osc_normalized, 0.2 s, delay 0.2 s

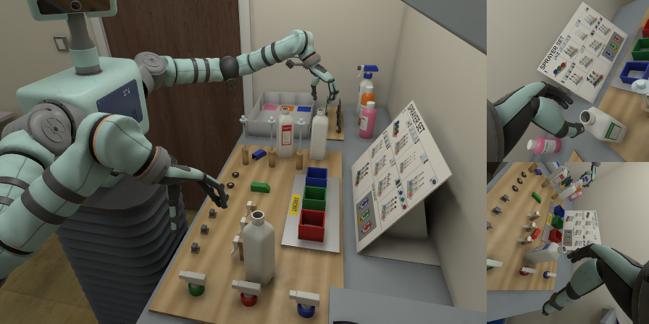R 430 -321 271, 28 -20 -94, 57 82 -1, 81, tips 13 -10 103, 20 89 104, 6 90 105. L 619 367 243, 0 0 -100, -94 35 0, 39, tips 13 -14 105, 20 -65 105, 5 -65 105. Base. Camera 635 -724 647, -24 82 -52, 97 24 -5

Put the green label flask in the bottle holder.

[0.000, 0.000, 0.000, 0.000, 0.000, 0.000, -1.00, 0.000, 0.000, 0.000, 0.000, 0.000, 0.000, 0.000, 0.000, 0.000, 0.002, -0.011, -0.067, 0.000, 0.000, 0.000, 0.02, 0.000, 0.000, 0.000, 0.000, 0.000, 0.000, 0.000, 0.000, 0.000, 0.000, 0.000, 0.000]
